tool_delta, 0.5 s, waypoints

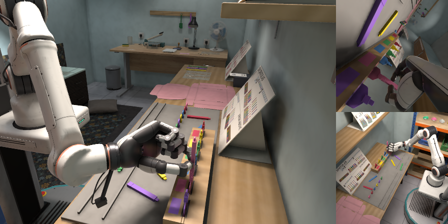R 79 359 488, 97 4 -25, 25 3 97, 4, tips 24 48 155, 26 83 157, 9 64 89, -14 61 79, -31 59 72. Base. Camera 1315, 1 42 91, 100 -3 0

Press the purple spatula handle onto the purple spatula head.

R500500500500500500504t500498500i499504500m500498509r500498506l500498505 B500500500
